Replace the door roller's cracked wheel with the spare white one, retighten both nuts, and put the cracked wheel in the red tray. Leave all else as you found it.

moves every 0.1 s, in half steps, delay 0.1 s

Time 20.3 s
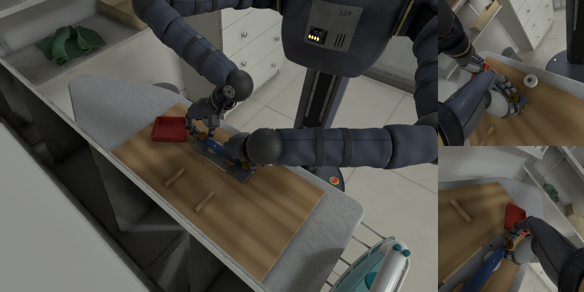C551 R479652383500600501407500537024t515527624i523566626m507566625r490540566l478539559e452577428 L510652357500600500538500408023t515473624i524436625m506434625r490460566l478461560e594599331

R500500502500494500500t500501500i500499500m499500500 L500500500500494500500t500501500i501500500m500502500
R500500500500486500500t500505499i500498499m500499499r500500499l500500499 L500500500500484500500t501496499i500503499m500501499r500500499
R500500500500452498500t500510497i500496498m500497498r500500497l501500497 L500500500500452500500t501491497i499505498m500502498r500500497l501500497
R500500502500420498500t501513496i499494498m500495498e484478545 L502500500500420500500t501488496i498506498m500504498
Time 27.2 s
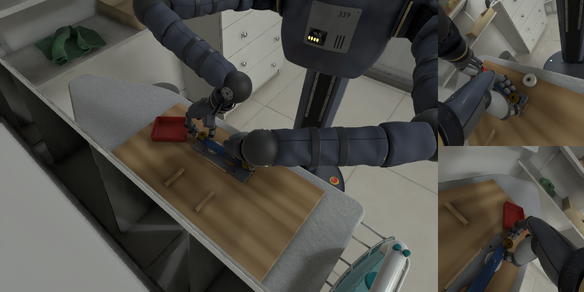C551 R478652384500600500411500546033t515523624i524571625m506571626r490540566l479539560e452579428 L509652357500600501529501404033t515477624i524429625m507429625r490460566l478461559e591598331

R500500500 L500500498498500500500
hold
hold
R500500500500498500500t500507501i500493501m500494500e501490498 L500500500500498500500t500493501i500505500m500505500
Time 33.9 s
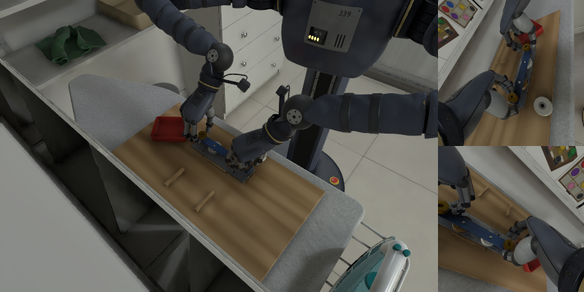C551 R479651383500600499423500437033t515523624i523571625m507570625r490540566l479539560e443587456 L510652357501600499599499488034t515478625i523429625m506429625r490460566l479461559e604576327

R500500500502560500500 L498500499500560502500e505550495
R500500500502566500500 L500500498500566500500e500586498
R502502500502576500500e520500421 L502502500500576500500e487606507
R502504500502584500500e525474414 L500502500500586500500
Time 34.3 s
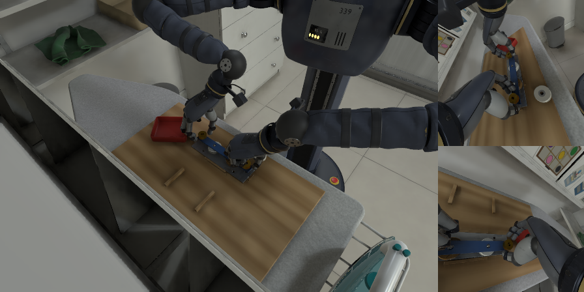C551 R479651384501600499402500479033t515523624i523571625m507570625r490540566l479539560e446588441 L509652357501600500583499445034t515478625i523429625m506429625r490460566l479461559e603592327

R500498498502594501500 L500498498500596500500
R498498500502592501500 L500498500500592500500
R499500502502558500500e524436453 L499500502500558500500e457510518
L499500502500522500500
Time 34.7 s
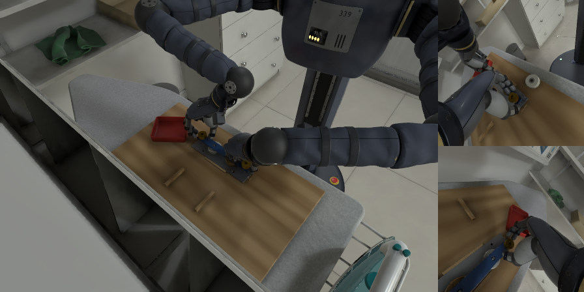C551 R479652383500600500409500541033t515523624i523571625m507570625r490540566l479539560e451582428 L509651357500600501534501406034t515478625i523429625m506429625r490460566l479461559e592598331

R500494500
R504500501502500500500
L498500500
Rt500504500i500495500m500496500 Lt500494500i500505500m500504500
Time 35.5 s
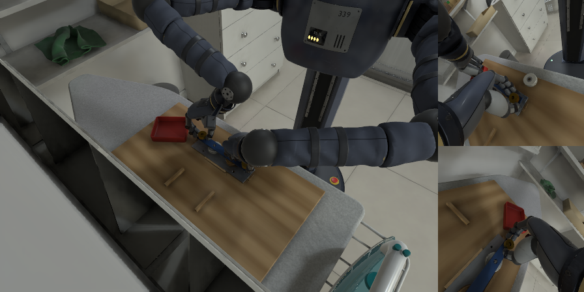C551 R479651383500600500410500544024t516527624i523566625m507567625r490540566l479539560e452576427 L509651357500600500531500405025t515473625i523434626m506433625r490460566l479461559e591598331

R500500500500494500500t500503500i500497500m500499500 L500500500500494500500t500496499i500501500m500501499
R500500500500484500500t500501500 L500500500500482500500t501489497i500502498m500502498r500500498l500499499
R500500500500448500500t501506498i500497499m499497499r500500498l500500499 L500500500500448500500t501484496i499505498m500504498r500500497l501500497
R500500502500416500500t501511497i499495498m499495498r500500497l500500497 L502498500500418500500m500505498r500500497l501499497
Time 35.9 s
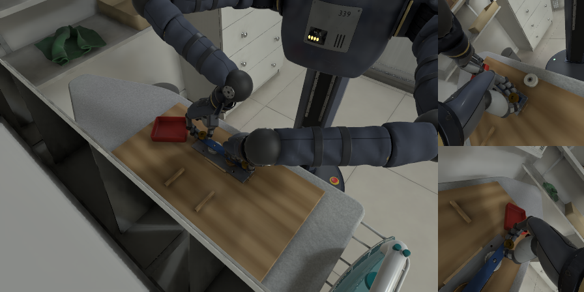C551 R478651383500600500406500533021t515528624i524563626m507565625r490540566l479539560e452573429 L509652356500600500543499410020t515471624i524436625m506436625r490460565l479461559e596597329

R501498504500412500500t500510497r500500497l501500497 L500496502500412502500i499507498m499506498r500500497e559462478
R499498504500418500500t499510497m500495498r500500497 L499498504500418502500t503488497r500500497l500500498
R499498502500424500500t498512497i499495499m500494498r500500497l501501497 L499498502500424500500r500500497l500500498
R499498502500428498500r500500497 L500498502500428500500t503487496r500500497l500500498
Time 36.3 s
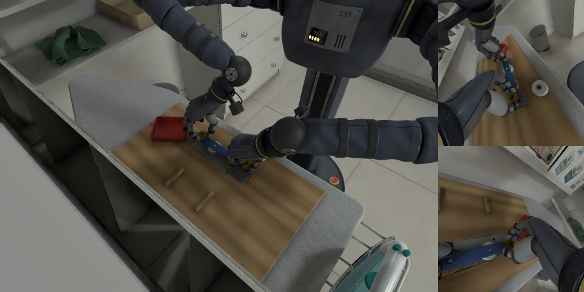C551 R479652383500600501404500471018t517530624i523561625m506564625r490540563l479539556e447571441 L510652356500600500587500451018t514469624i524437625m506437625r490460561l479460555e606589326

R497498503500430498500t497512497r500500497l500500498 L501500504500430500500
R497498503498428500500r500500497l500500498e481522595 L501500504502428500500r500499497l500499498e507540503
R497500503498424500500 L499498502500422500500
R495500503498420500500 L498498499500416500500
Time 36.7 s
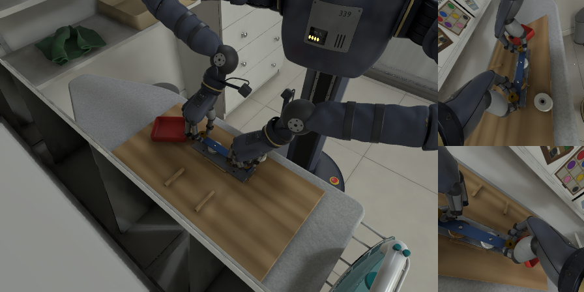C551 R479651383500600501432500427017t517530624i523561625m506564625r490540559l479540553e444574459 L510652357501600500600499501018t514469624i524437625m505437625r490459558l479460553e607592326

R495500503500416498500t496512496r500501498l500501499 L496500499500414500500t504487496i498507498r499499499l500499499
R494500501500414498500 L496498501500412500500
R494500501500422498500 L498498500498418500500
R492500500498434499500r499501499l500501499 L498500500498432499500m501504498r500498499e445512519
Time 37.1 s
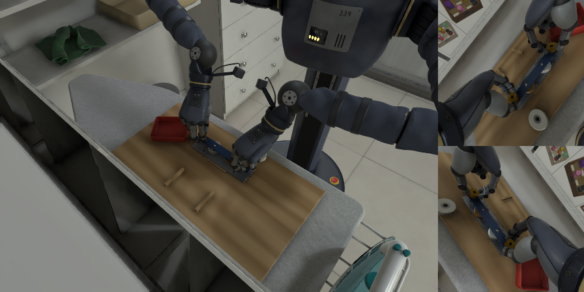C551 R479651384500600501487501401017t516530624i523561625m506564625r490541557l479541552e444574474 L510651357499600501581500559018t514469624i524436625m505437625r490458557l478458552e598597329

R494500499498442500500 L498500500500440498500
R491500498498444500500 L498498499500442498500
R493500497500444500500t496511497r500502499e499500496 L498498500500442498500
R493500497500446500500e496524501 L498500500500442498500
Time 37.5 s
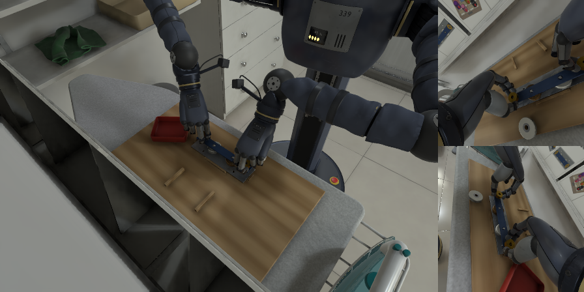C551 R479651384499600500530501405017t516530624i523561625m506564625r490542556l478542551e444572475 L510651357499600500548500588018t514469624i524436625m506437625r490457556l478458551e587600333

R493500497500446498500e495536495 L498500500501444498500e453504526
R493500497500440498500e495540487 L498500500501440498500e448476525
R493500496500426498500e493544471 L498500500501426498500e436454532
R495500495500414498500 L498500499500412498500e433470540
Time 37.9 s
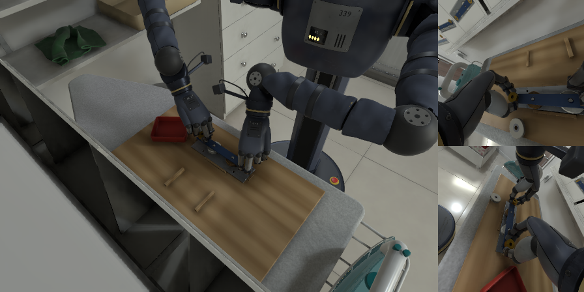C551 R479651384499600500568501426017t515530624i523561625m506564625r490543556l478542551e443580472 L509651357499600500507500600018t514469624i524436625m506436625r490457556l478458551e577596339

R495500495500404498500 L498500499501402498500e438478543
R496500493500398500500 L500500498501398498500e441466545
R498500492502396500500 L500500498501396498500e447460543
R498500492501400498500 L500500498501400498500e458468539
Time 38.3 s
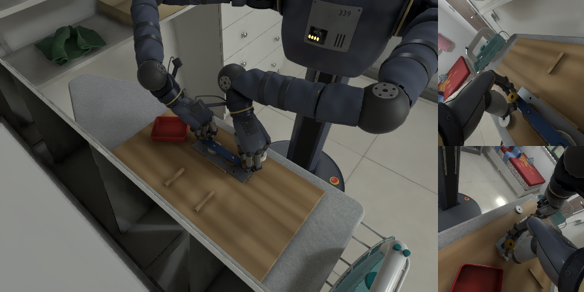C551 R478651384499600500598501479017t515530624i523561625m506564625r490543556l478542551e443582460 L509651357499600500448500585018t514469624i524436625m506436624r490457556l478458551e567592345

R500500492501434498500 L500498498501432498500
R500498492500474500500 Le490494511
L500500500502494500500
hold
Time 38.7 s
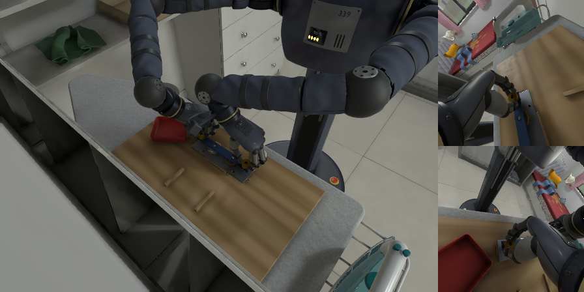C551 R478651384500600500596500527017t515530624i523561625m506564625r490543556l478542551e444583448 L509651357500600499414500551018t514469624i524436625m506436624r490457556l478458551e561588351

Rt497509497i500496498m500495498 Lt504490497i499507498m500504499
R503500493500506500500t499503499i500499499m500498499 L502500500502506500500t501496499i500503499m500502499
R503500493500516500500t500499500i500501500m500501500 L502500500502514500500t500501500i500499500m500499500
R503498493500548500500t500498500i499502500m500502500 L500500498502546500500t500502500i500498500m500498500e513496487
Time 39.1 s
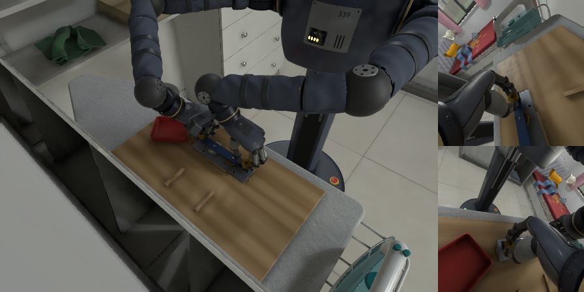C551 R478651384500600500597500526018t515530624i524561625m506565625r490543556l478542551e444583448 L509651357500600499415500552019t515469624i524436625m506436625r490457556l478458551e561588350

R501498496500582500500t499497500i499503500m500503500 L500500498502580500500t500503500i499497500m500497500e527506473
R500500500500598500500t499496500i499503500m500504500 L502500501500598500500t500504500i500496500m500496500e542518461
R500500502500602500500t500495500i500507500m500504500r500499502l500499501 L503500503500602500500t500505500i500496500m500496500r500501502l500501503e548514458
R500498500498598500500t500496500i500507500r500498506l501498505 L502498500500596500500i500497500r500502506
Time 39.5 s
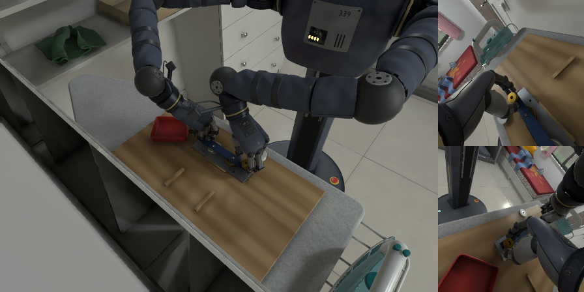C551 R478651383499600501597501476025t515527624i523566625m506568625r490543556l478542551e443582460 L509652357500600500450500587026t514473624i523432625m506432625r490457556l478458551e567589345

R502498500498590499500i500504500r500499505l500499504 L502500500500588500500r500501504l501503504
R502498500498582500500r500499503l500499503 L502500500500580500500r500503504l501502503
R500500502500574500500i500499500r500498504l500500502 L502500500500572500500r500502504l501501503
R502500501500568500500e505498519 L502498500500568502500e554496469
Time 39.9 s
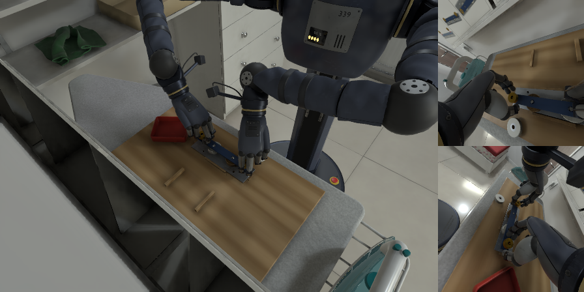C551 R478651384499600500556501417033t515523624i523572625m506571625r490541561l478540556e444581476 L509651357501600500521500598032t514477624i524429625m506430625r490460562l479461556e580585335

R502500501500566500500r500499503l501500502 L502500500500566502500l500500502
R502500500500568500500r500500502e500522510 L502502500500568500500r500500502l500500502
R500500498500572500500l500500502 L501500498500570500500e558486474
R500500500500576500500r500501501 L500500500502574500500r500499501
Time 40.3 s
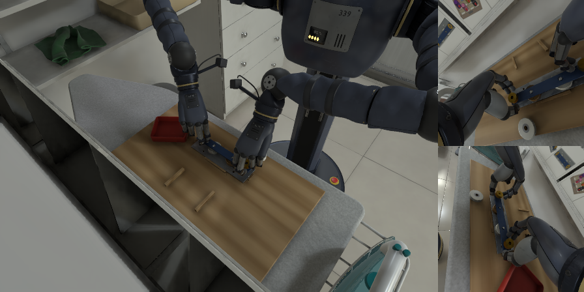C551 R479652384500600501510501400033t515523624i523571625m506571625r490539565l479540558e444584478 L509652357500600500566500575033t514477624i524429625m506430625r490461565l479461559e592584330

R500498498498582500500 L500498498500580500500e559482480
R500500498499586502500 L501502498500584502500
R499498496500582502500l501499501 L501500498502580501500e541476490
R500500498500578500500 L501500498502576500500
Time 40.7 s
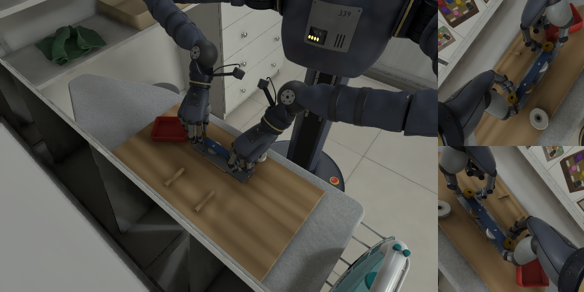C551 R479651384500600500459500409033t515523624i523571625m506571625r490540566l478540559e443585472 L509651357500600499594500533033t514477624i524429625m506430625r490460566l479461559e601582327

R500502500500572500500 L500498498502570500500
R500502500502566501500 L498498499502564500500
R500500500502562501500e510508422 L498498499500560502500
R500500500502562501500 L498500499500562502500e503554495
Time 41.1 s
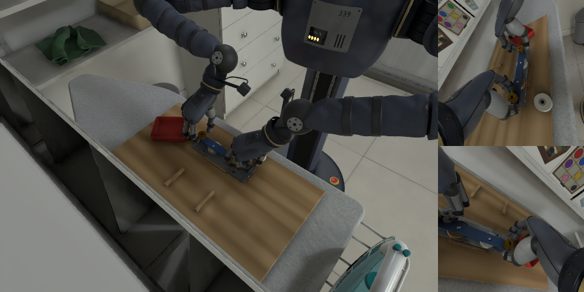C551 R479651384500600499415500447033t515523624i523571625m506571625r490540566l479539560e444589452 L510651357501600500597499476033t514477624i524429625m506430625r490460566l479461559e604578326

R502502500502568500500 L500500498500568500500e500594498
R501502498502574500500e520486421 L502502500500576500500e483604508
R500502500504582499500e523454414 L502502500500584500500
R498496499502592501500e532430417 L500498498500594500500e436542525
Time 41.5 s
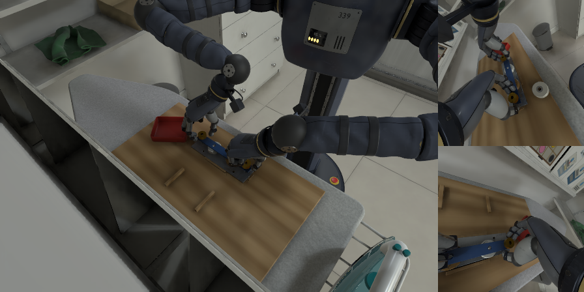C551 R479651383500600499400500495033t515523624i523571625m506571625r490540566l479539560e448585436 L509651357500600500573500431033t514477624i524429625m506430625r490460566l479461559e601595328

R500500502502582501500e528444436 L499502502500582500500
R500498500500546500500 L499500502500544500500
R500498500 L500498500500514500500
hold
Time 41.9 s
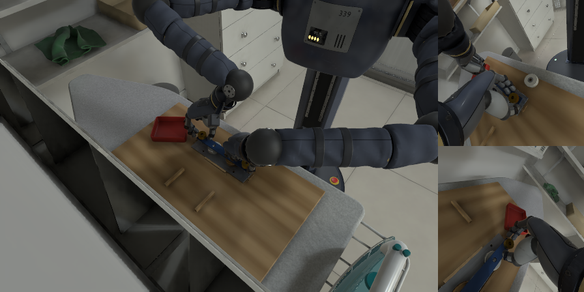C551 R479651383500600500408500540033t515523624i523571625m506571625r490540566l479539560e451579428 L509651357500600500535500406033t514477624i524429625m506430625r490460566l479461559e593599331

R500498500
hold
hold
L500500500
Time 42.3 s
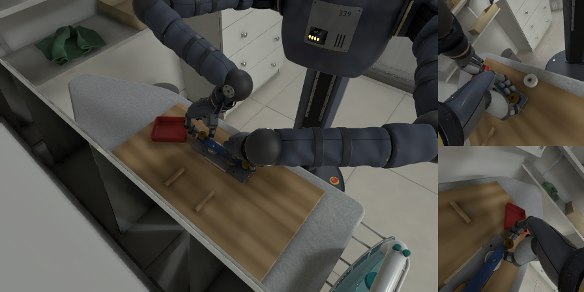C551 R479651383500600500408500540033t515523624i523571625m506571625r490540566l479539560e451578428 L509651357500600501534501406033t514477624i524429625m506430625r490460566l479461559e593599331

L502500500
hold
hold
hold
R500500500500498500500t500506500i500495500m500496500e505488495 L500500500500498500500t501496500i500504500m500504500
